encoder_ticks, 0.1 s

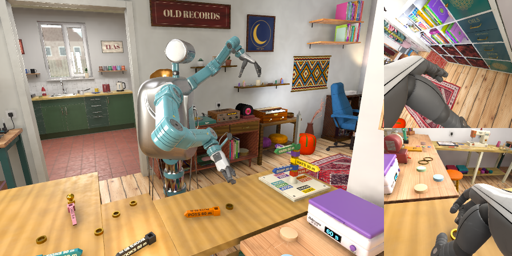R joints 36 76 -73 140 9 -104 172, 345 -397 101, 57 -2 -82, -4 -100 0, 28, tips 16 17 107, 16 77 107, 6 44 74. L joints 125 48 -77 101 87 -99 52, 468 229 495, 0 0 -100, -100 0 0, 96, tips 15 12 123, 21 -106 124, 4 -106 125. Torso joints 383. Base. Camera 278 -1252 559, -12 96 -26, 99 11 -3
2454,2907,1212,3644,2150,868,4009,28,16,17,107,16,77,107,6,44,74,3469,2590,1168,3194,3041,926,2644,96,15,12,123,21,-106,124,4,-106,125,383,0,0,2048

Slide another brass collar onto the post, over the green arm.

2227,2917,1404,3657,2109,863,4015,28,16,17,106,16,77,107,6,44,74,3471,2589,1169,3192,3042,924,2643,96,15,12,123,21,-106,124,4,-106,125,382,0,0,2048
